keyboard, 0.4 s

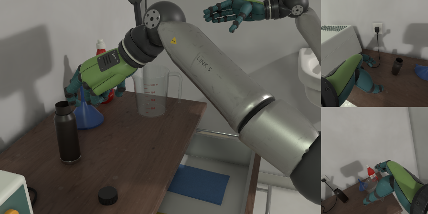R 173 261 1041, -81 41 -42, -53 -21 82, 96, tips 15 -12 123, 21 106 124, 4 106 125, -13 107 122, -28 104 102. L -130 314 649, -17 88 45, 94 0 34, 73, tips 15 -4 124, 23 -93 126, 6 -91 125, -10 -40 66, -21 -39 60. Camera 1368, 0 47 88, 100 1 0

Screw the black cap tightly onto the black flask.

L> a48 f11 w51 k12 e12 l1 x5 thumb 0 2 0 index 1 4 0 middle 0 2 0 ring 1 0 1 little 0 1 0
